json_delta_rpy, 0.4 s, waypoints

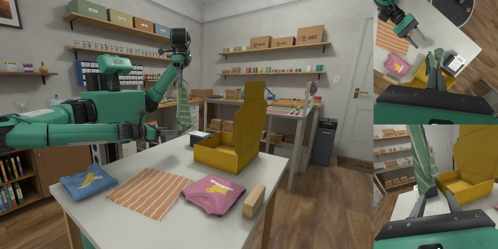R 516 -4 161, 30 95 -12, 95 -30 1, 50. L 509 93 390, 0 0 -100, -43 91 0, 2. Base. Camera 1094 -590 401, -60 76 -25, 78 62 0

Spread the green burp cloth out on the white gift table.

{"right": {"position": {"x": -0.1, "y": 0.0, "z": 0.1}}, "left": {"position": {"x": -0.2, "y": 0.1, "z": 0.1}, "grip": 0.00}, "base": {"forward": -0.1, "left": 0.1, "turn_left": 0.0}}
